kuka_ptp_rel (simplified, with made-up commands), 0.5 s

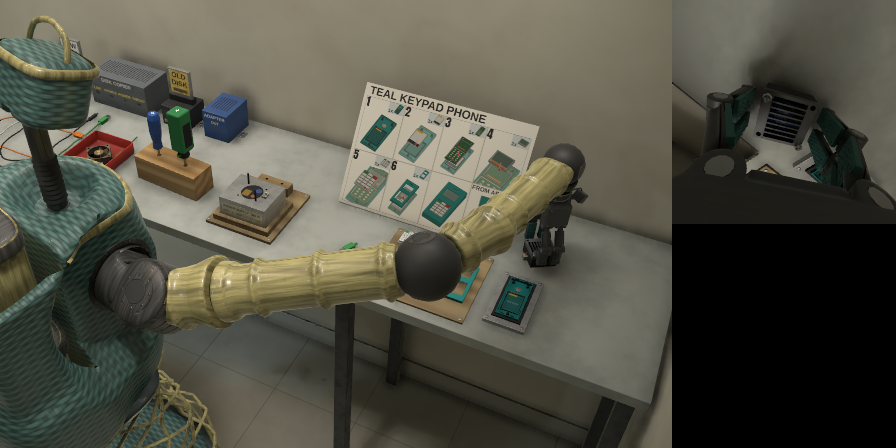R joints 131 60 37 70 114 83 47, 780 -704 36, 0 0 -100, -74 -68 0, 78. Torso joints 458. Base. Camera -521 -1081 1192, 61 45 -65, 60 -80 1

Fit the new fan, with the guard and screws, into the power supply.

PTP_REL {A1 -1.17, A2 0.34, A3 -0.15, A4 0.14, A5 0.04, A6 -1.35, A7 -0.19}
GRIP(77.6)
SET_base({forward -0.1, left 0.0, turn_left -0.04})
